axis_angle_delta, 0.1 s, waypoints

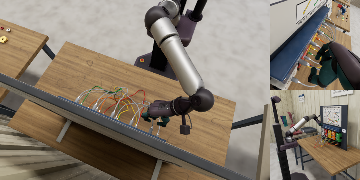R 702 132 327, 32 2 -95, 6 -100 0, 13, tips 17 27 106, 17 67 108, 7 44 74, -10 41 64, -21 39 59. Base. Camera 837 104 998, -34 -14 -93, -38 93 0

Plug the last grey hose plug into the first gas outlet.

position: -5.4 0.0 3.0; rotation: -0.22 0.93 -0.30 0.2; thumb: 0.0 0.0 0.0; index: 0.0 0.0 0.0; middle: 0.0 0.0 0.0; ring: 0.0 0.0 0.2; little: 0.0 0.0 0.0
base: 0.0 0.0 0.0
